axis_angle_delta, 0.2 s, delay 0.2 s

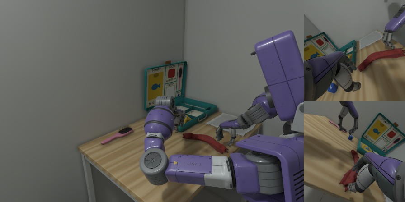R 438 -34 67, 11 2 -99, 97 21 11, 41, tips 15 19 124, 21 75 125, 4 75 125, -13 75 122. L 583 142 123, 10 -14 -99, -57 81 -17, 39, tips 15 -20 124, 21 -74 125, 4 -74 125, -13 -75 122. Base. Camera -159 661 581, 85 -42 -33, -45 -89 -2

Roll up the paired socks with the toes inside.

right position: 0.0 0.2 -2.1; rotation: 0.01 -0.07 -1.00 11.6; gripper: 4.3; thumb: 0.0 -0.2 0.0; index: 0.0 0.0 0.0; middle: 0.0 0.1 0.0; ring: 0.0 0.0 0.0
left position: 0.0 0.0 0.0; gripper: 4.0; thumb: 0.0 0.0 0.0; index: 0.0 0.1 0.0; middle: 0.0 0.0 0.0; ring: 0.0 0.0 0.0
base: 0.0 0.0 0.0
